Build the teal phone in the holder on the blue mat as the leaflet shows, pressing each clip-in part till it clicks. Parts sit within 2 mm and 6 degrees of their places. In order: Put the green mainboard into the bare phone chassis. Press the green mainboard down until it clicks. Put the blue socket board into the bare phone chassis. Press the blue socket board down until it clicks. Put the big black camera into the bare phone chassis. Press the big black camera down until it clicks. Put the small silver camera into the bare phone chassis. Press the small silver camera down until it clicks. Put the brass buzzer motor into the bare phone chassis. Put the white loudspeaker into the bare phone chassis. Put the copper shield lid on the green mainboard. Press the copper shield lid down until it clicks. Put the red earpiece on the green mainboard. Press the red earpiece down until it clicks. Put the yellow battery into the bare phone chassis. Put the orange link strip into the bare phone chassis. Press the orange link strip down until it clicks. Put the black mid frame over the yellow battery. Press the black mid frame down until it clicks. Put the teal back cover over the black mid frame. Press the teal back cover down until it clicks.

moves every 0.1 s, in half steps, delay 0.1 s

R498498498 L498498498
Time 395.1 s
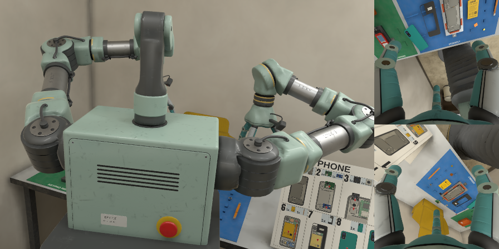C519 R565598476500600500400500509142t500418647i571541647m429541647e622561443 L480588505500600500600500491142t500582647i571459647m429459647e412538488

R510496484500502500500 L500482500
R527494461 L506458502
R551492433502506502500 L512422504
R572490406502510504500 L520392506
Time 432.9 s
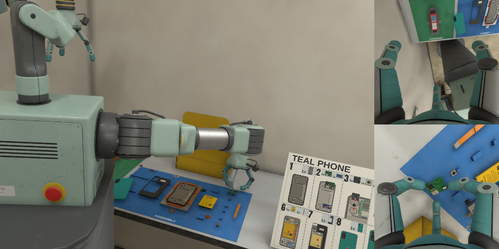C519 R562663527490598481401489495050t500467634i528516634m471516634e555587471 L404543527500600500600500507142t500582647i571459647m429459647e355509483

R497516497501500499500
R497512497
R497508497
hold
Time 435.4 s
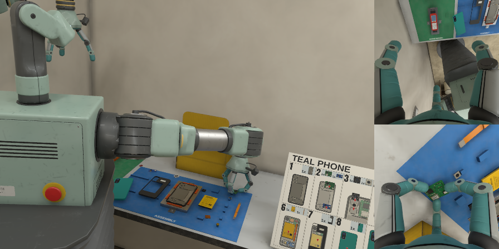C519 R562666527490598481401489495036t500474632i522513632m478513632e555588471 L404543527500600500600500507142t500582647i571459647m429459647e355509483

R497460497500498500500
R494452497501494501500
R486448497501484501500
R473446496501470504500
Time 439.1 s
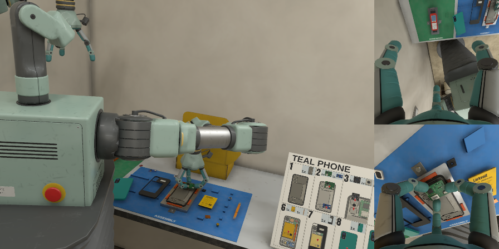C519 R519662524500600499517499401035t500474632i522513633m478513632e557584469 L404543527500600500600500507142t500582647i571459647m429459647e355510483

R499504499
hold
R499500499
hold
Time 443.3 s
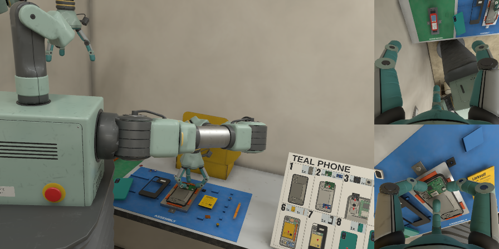C519 R519661524501600498517498401039t500472633i523513633m477513633e557584469 L404543527500600500600500507142t500582647i571459647m429459647e355510483

R499498499t500506500i495497500m505498500
Ri495497500m505497500
R499500499501500501500t500503500i495497500m504497500
Rt500503500i495497500m504497500
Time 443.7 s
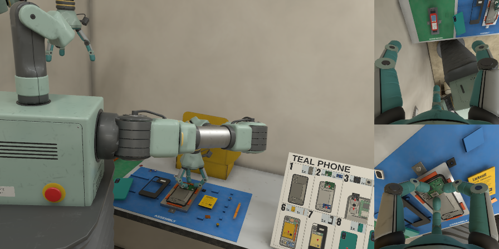C519 R519661524501600499517499401026t500477633i517510633m482511633e557584469 L404543527500600500600500507142t500582647i571459647m429459647e355510483

Rt500504500i495497500m505497500
Rt500504500i495497500
Rt500504500i495497500m505498500
R499498499501500501500t500505500i495497500m505498500
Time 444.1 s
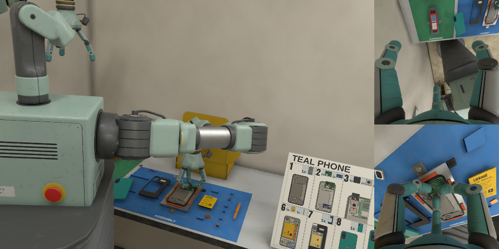C519 R519661524500600499517499401014t500482633i511506633m487507633e557584468 L404543527500600500600500507142t500582647i571459647m429459647e355510483

R499502499t500505500i495497500m505497500
R499506499t500505500i495497500m505497500
R497510497t500505500i495497500m505497500
R497514497t500505499i497498499m505497499
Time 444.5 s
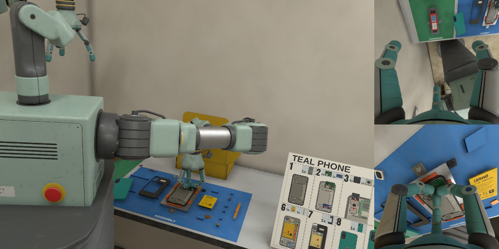C519 R519662524500600500517500401003t500488633i506503634m492505633e558584468 L404543527500600500600500507142t500582647i571459647m429459647e355510483

R499518499t500505500
R500522500t500505500m503498500
R500528500t500505500
R501534499t500509492i484492487m512492490
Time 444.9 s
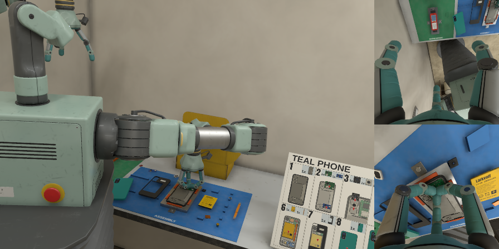C519 R518663524499600501517501401000t500493633i507503634m494505632e557585468 L404543527500600500600500507142t500582647i571459647m429459647e356510483

R503536497t500518484i474485472m523485476
R503536497t500521480i470484464m526483469
R504534499i470484466
R504532499t500521481m527483470
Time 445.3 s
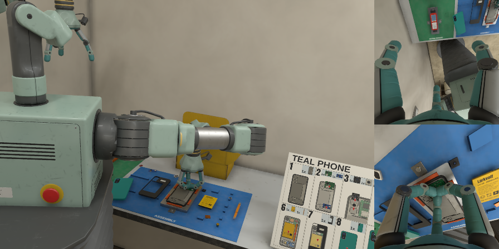C519 R518663524499600501517501401000t500494631i506502631m495505630e557586469 L404543527500600500600500507142t500582647i571459647m429459647e356510483

R504522499i470484465m527482469
R504510499t500521480
R504496499t500522480i469484464m527482468
R504480499t500522479i469484463m528482466
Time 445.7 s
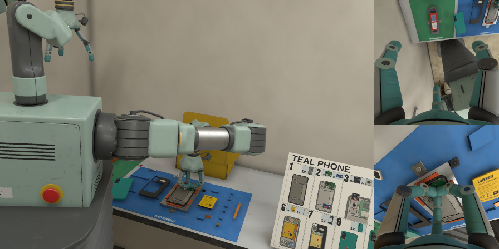C519 R518663524499600500517500401000t500494631i506502631m496505631e557585469 L404544527500600500600500507142t500582647i571459647m429459647e356510483

R504472499t500522478i469483461m527482464
R501466496t500521479i470484463m526483465
R497466494t500518482i472487469m523484471
R496474496t500515486i476489475m519486477
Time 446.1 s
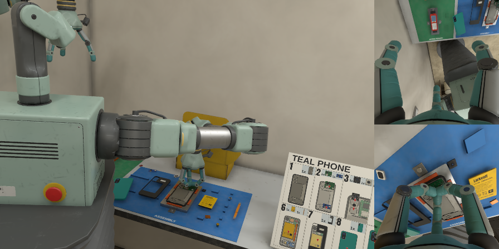C519 R519660525499600500517500401000t500494631i506502632m496504631e558584468 L405543528500600500600500507142t500582647i571459647m429459647e355510483

Rt500511489i480492481m515489482
R499492499t500507493i484494487m510491488
Rt500503496i489498492m505494493
Rt500499499i495502497m499497498
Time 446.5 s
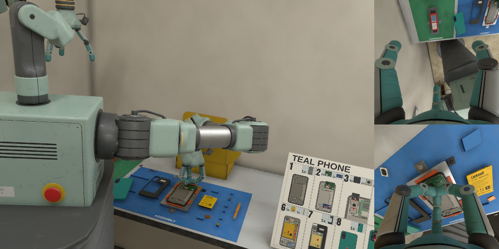C519 R519658524500600500517500401000t500492631i506501632m495503631e558583468 L404543527500600500600500507142t500582647i571459647m429459647e355510483

Rt500498500i497503499m498499500
Ri497503499m498499500
hold
Rt500498501i501503501m498501501
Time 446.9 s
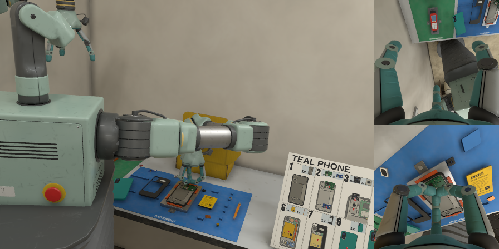C519 R519658524500600500517500401001t500490631i505504632m492503631e558583468 L404543527500600500600500507142t500582647i571459647m429459647e355510483

R497496500t500493501i510507501m492505501
R487492510500508500500t500485501i517511501m485509501
R473488521500520500500t500486500i516509500
R454486539500540500500t500491500i510505500m491506500e467504555
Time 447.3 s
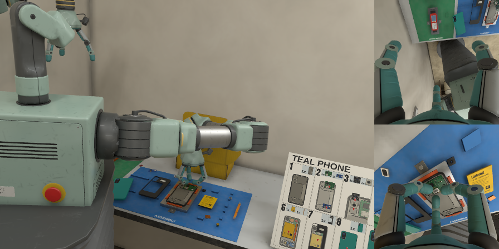C519 R518657526499600500514500401029t500477632i518513633m480510632e557583469 L405543527500600500600500507142t500582647i571459647m429459647e355510483

R439490552500560500500t500497500i504501500m497503500
R430494560500576500500
R429496562500588500500t500501500i500499500
R432498559500592500500m501500500
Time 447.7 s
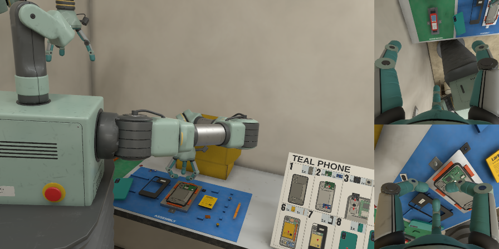C519 R507656536499600500472499404036t500474632i522514633m477512632e550585479 L404544527500600500600500507142t500582647i571459647m429459647e355509483

R435496559500596500500i499499500
R437496556501596499500
R436496555501596499500
R436496555500596500500i499499500m501500500
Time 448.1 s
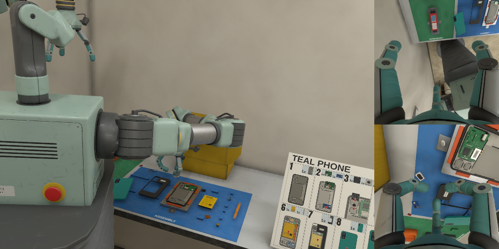C519 R498656544500600500433500426035t500475632i522513633m478512632e542589489 L404543527500600500600500507142t500582647i571459647m429459647e355509483

R433498558500596500500
R430498560500596500500i500499500
R427498563500592500500
R429504562500582500500
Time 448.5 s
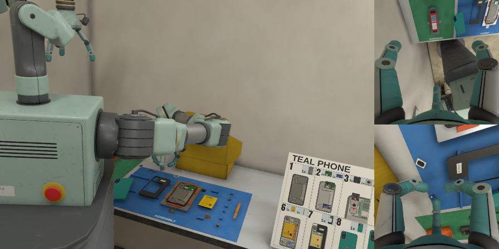C519 R488657553500600500405500468034t500475632i521512633m479512632e531592497 L404543527500600500600500507142t500582647i571459647m429459647e355509483

R436512555500568500500
R453522538501546499500
R473528521501528499500
R489524508
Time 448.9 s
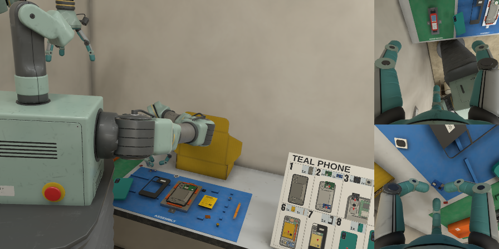C519 R480660561500600500400500498033t500475632i521512633m479512632e520596503 L404543527500600500600500507142t500582647i571459647m429459647e355509483

R496516501
hold
hold
hold
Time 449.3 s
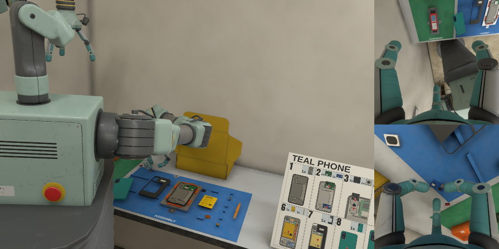C519 R479662561500600500400500501033t500475632i521512633m479512632e519597503 L404543527500600500600500507142t500582647i571459647m429459647e355509483

hold
R499502496
R499508496
R499514496
R499518496
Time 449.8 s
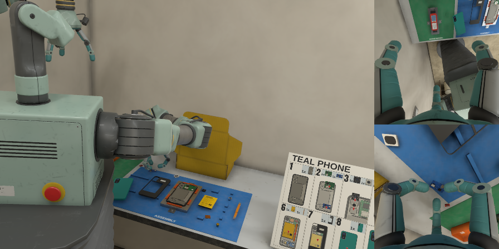C519 R479663561500600500400500500033t500475632i521512633m479512632e519598503 L404543527500600500600500507142t500582647i571459647m429459647e355509483

R497518497
R497516497
R497512497
hold
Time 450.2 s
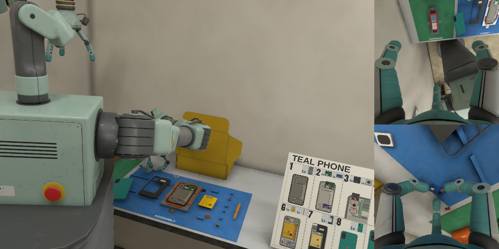C519 R479666561500600500400500500033t500475632i521512633m479512632e519600503 L404543527500600500600500507142t500582647i571459647m429459647e355509483

R500502497
hold
hold
Rt500504500i496498500m503498500
Rt500505500m504498500
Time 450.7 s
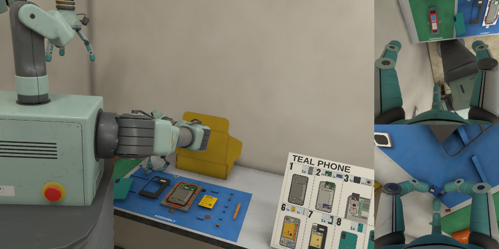C519 R479667561500600500400500500032t500476632i521512633m479512632e519600503 L404543527500600500600500507142t500582647i571459647m429459647e355509483

Ri496497500m504498500
Rt500503500i496497500m504498500
Rt500503500i496497500m504498500
Rt500503500i495498500m504498500
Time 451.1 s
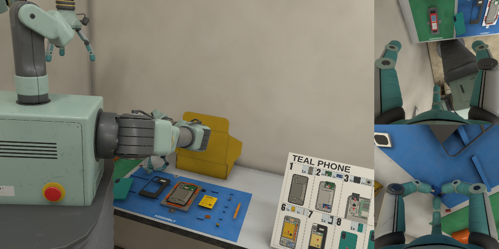C519 R479667561500600500400500500021t500481632i516509633m484510632e519600503 L404543527500600500600500507142t500582647i571459647m429459647e355509483

Rt500504500i495498500m504498500
Rt500500499i498499498m501499499
Rt500502498i495498496m504497497
hold
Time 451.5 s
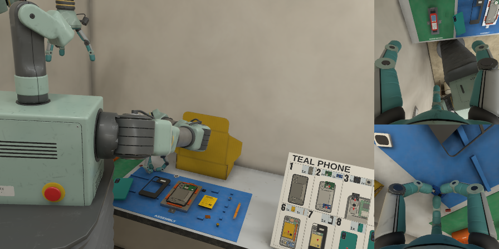C519 R479667561500600500400500500020t500482632i515508633m484509633e519600503 L404543527500600500600500507142t500582647i571459647m429459647e355509483

hold
R497498497t500502499
hold
Rm505498497
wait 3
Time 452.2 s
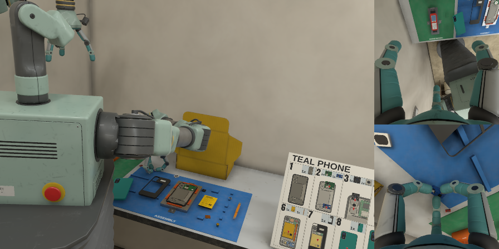C519 R479667561500600500400500500020t500482632i515508633m484509633e519600503 L404543527500600500600500507142t500582647i571459647m429459647e355509483

R499492499
R499484499
R499474499
R500466494
R503460489
R507456482500502500500
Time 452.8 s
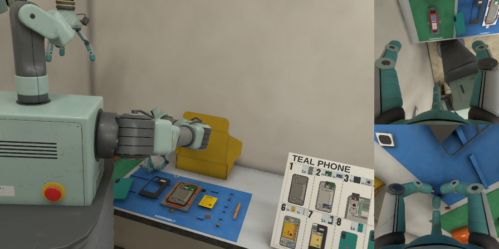C519 R479664561500600500400500500020t500482632i515508633m484509633e520598503 L404543527500600500600500507142t500582647i571459647m429459647e355509483

R513462468500504500500
R520470452500506500500
R527480439500506500500
R533486431500508500500
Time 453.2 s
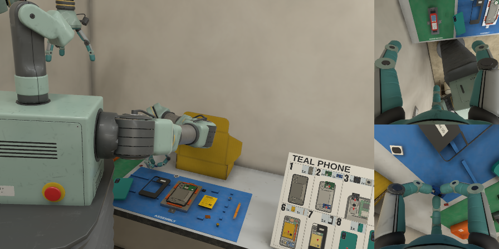C519 R482659556500600500400500502020t500482632i515508633m484509633e526596499 L404543527500600500600500507142t500582647i571459647m429459647e355509483

R537492421500510500500
R540496415500514500500
R543496407500516500500
R547498400499518501500
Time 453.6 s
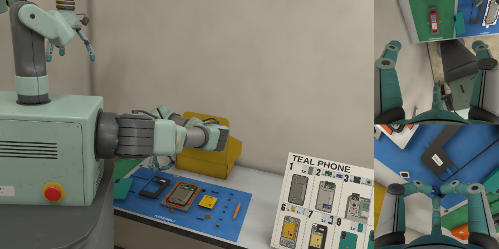C519 R488658545500600501400500508020t500482632i515508633m484509633e537596491 L404543527500600500600500507142t500582647i571459647m429459647e355509483

R550496391499520501500
R553498386497520500500
R555496382499522499500
R556498380499522499500
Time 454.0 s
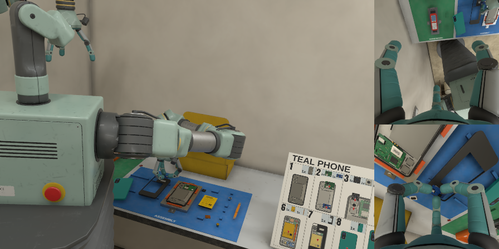C519 R496658528500600500402500519020t500482632i515508633m484509633e549596478 L404543527500600500600500507142t500582647i571459647m429459647e355509483

R555496384500520500500
R552496393500518500500
R546496404500514500500
R540498415500512500500
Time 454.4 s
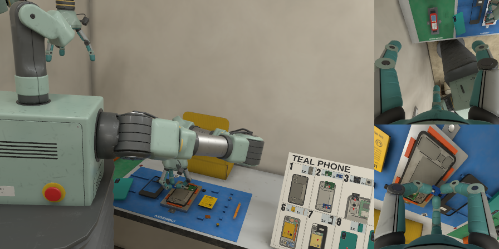C519 R504658511500600501404500529020t500482632i515508633m484509633e559592463 L404543527500600500600500507142t500582647i571459647m429459647e355509483

R532500430
R526504441497506500500t500501499m505499497
R517510458
R512514472
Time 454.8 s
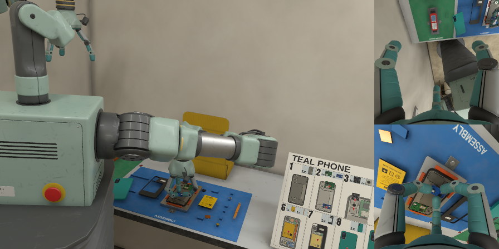C519 R510659499500600500406500534020t500482632i515508633m484509632e563588454 L404543527500600500600500507142t500582647i571459647m429459647e355510483

R506512486
R501508493
R500504497
hold
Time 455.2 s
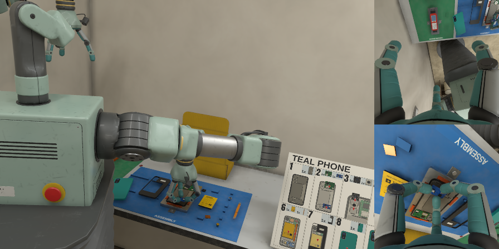C519 R511661498500600499406500534020t500482632i515508633m484509632e563588453 L404543527500600500600500507142t500582647i571459647m429459647e355510483

hold
Rt500501500
hold
hold
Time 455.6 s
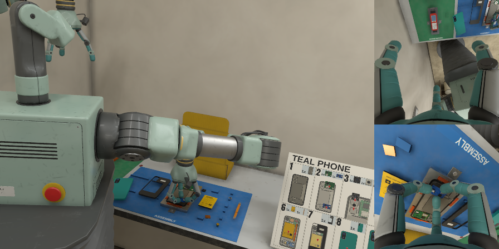C519 R511661497500600499406500534020t500481632i515508633m484509632e563588453 L404543527500600500600500507142t500582647i571459647m429459647e355510483

R497500497503500500500i494499496
R496502496503498500500
R496506496
R497506497
